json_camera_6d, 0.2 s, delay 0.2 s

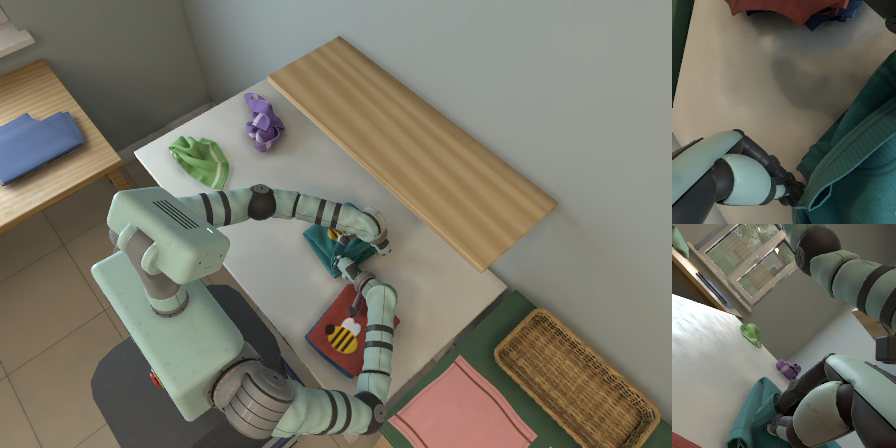R 3 125 1358, -34 4 94, -49 -86 -14, 0, tips 10 33 104, 18 39 104, 3 39 106. L 122 51 1404, -10 -17 98, -66 -73 -20, 0, tips 12 -47 102, 17 -35 102, 2 -44 107. Base. Camera 1276, 0 -51 -86
{"right": {"position": [0.003, 0.125, 1.358], "rotation": [-0.802, 0.508, -0.313, -0.491, -0.860, -0.139], "gripper": 0.000, "thumb": [0.010, 0.033, 0.104], "index": [0.018, 0.039, 0.104], "middle": [0.003, 0.039, 0.106]}, "left": {"position": [0.122, 0.051, 1.404], "rotation": [-0.745, 0.667, 0.036, -0.659, -0.726, -0.195], "gripper": 0.000, "thumb": [0.012, -0.047, 0.102], "index": [0.017, -0.035, 0.102], "middle": [0.002, -0.044, 0.107]}, "base": [0.000, 0.000, 0.000]}

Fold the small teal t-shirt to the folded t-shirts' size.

{"right": {"position": [0.003, 0.126, 1.357], "rotation": [-0.802, 0.511, -0.309, -0.490, -0.859, -0.147], "gripper": 0.000, "thumb": [0.018, 0.067, 0.083], "index": [0.015, 0.019, 0.091], "middle": [0.005, 0.026, 0.097]}, "left": {"position": [0.122, 0.052, 1.404], "rotation": [-0.748, 0.662, 0.030, -0.654, -0.730, -0.201], "gripper": 0.000, "thumb": [0.018, -0.075, 0.082], "index": [0.015, -0.019, 0.092], "middle": [0.005, -0.028, 0.098]}, "base": [0.000, 0.000, 0.000]}
